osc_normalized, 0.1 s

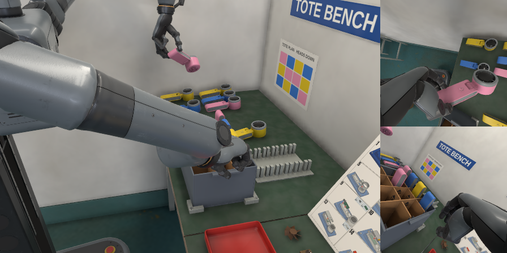R 489 -330 964, 33 11 -94, 89 29 35, 18, tips 17 29 123, 25 64 124, 6 64 124, -13 41 66. L 521 235 1104, 34 -51 -79, 67 -46 58, 34, tips 17 -21 123, 26 -72 125, 6 -71 124, -14 -42 57. Base. Camera 205 -813 1403, 29 81 -50, 94 -34 -1

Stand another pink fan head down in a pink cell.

[0.000, 0.000, 0.000, 0.000, 0.000, 0.000, 0.63, 0.000, 0.000, 0.000, 0.000, 0.000, 0.000, 0.000, 0.000, 0.000, 0.000, 0.000, 0.000, -0.003, -0.115, 0.121, -0.142, 0.073, 0.122, 0.60, 0.000, 0.000, 0.000, 0.000, 0.000, 0.000, 0.000, 0.000, 0.000, 0.000, 0.000, 0.000, 0.000, 0.000, 0.000]
